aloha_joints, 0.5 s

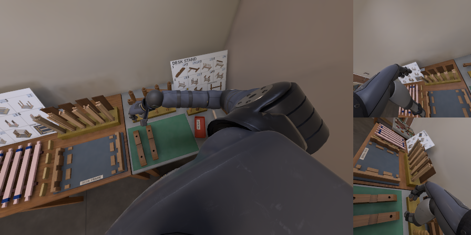R joints 24 38 -51 111 31 -59 19, 469 -105 189, 1 1 -100, 80 59 1, 38, tips 15 21 124, 23 73 125, 6 75 125, -10 40 65, -21 40 59. L joints 100 47 -66 101 73 -97 49, 562 218 616, 0 0 -100, -100 0 0, 96, tips 15 12 123, 21 -106 124, 4 -106 125, -13 -107 122, -28 -104 102. Torso joints 911. Base. Head -41 62. Camera 99 -42 801, 36 -31 -88, -65 -76 0
[1.742, 0.821, -1.151, 1.767, 1.271, -1.688, 0.861, 1.00, 0.015, 0.012, 0.123, 0.021, -0.106, 0.124, 0.004, -0.106, 0.125, -0.013, -0.107, 0.122, -0.028, -0.104, 0.102, 0.424, 0.670, -0.886, 1.940, 0.548, -1.033, 0.326, 0.39, 0.015, 0.021, 0.124, 0.023, 0.073, 0.125, 0.006, 0.075, 0.125, -0.010, 0.040, 0.065, -0.021, 0.040, 0.059, 0.911, 0.000, 0.000, 0.000, -0.710, 1.074]

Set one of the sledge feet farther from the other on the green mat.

[1.742, 0.821, -1.151, 1.767, 1.271, -1.688, 0.861, 1.00, 0.015, 0.012, 0.123, 0.021, -0.106, 0.124, 0.004, -0.106, 0.125, -0.013, -0.107, 0.122, -0.028, -0.104, 0.102, 0.395, 0.700, -1.077, 1.761, 0.749, -0.699, -0.105, 0.48, 0.015, 0.016, 0.124, 0.024, 0.077, 0.125, 0.006, 0.077, 0.125, -0.010, 0.040, 0.066, -0.021, 0.040, 0.058, 0.911, 0.000, 0.000, 0.000, -0.708, 1.073]
